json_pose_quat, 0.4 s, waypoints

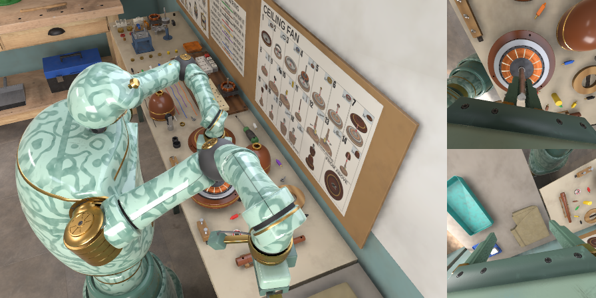R 400 -415 435, 0 0 -100, 0 100 0, 110. L 372 173 138, 0 0 -100, 96 -27 0, 14. Base. Camera 286 -738 1103, 9 71 -70, 99 -13 -1
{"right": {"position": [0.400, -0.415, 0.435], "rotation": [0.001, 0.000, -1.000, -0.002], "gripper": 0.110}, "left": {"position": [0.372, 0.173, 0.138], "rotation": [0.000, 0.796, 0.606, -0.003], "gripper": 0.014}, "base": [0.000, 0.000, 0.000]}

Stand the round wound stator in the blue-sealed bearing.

{"right": {"position": [0.399, -0.415, 0.435]}, "left": {"position": [0.371, 0.173, 0.138], "rotation": [0.000, 0.796, 0.606, -0.002], "gripper": 0.035}}
